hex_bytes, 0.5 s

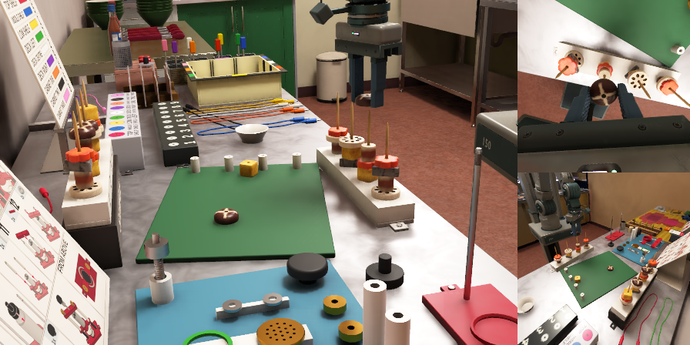R 168 239 976, 1 100 0, -52 1 86, 39. Base. Camera 422, -2 35 94, 100 5 0

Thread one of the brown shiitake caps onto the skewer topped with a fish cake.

7C47FC91380080080092C800800800
